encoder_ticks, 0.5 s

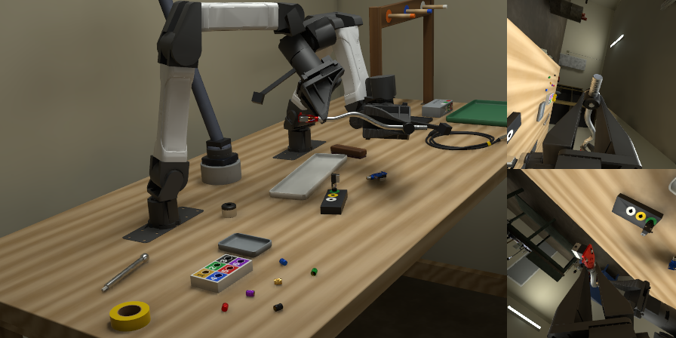R joints 59 11 84 70 134 6, 327 -76 198, 69 -20 -69, -47 60 -65, 13. L joints 24 24 135 -77 46 -81, 478 21 162, 37 -92 9, 3 11 99, 23. Camera 1006 -1376 544, -53 80 -29, 84 53 -7
2723,2175,3003,2846,3575,2112,13,2317,2317,3589,1176,2568,1127,23

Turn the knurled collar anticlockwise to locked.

2815,2296,3087,2851,3951,2111,12,2310,2317,3588,1176,2578,1130,13
